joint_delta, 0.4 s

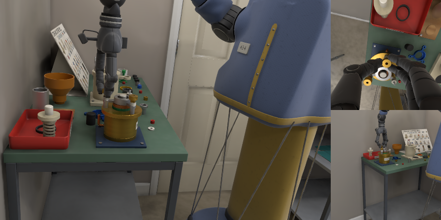R joints 128 18 -126 109 -57 27 -83, 714 -30 161, 0 0 -100, -17 -99 0, 12, tips 0 -19 177, 15 15 178, -15 16 178. Torso joints 625. Camera 1015 742 400, -53 -78 -33, -85 52 13

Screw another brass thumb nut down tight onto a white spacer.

R466519549493444484935488t500512495i500491497m500492497
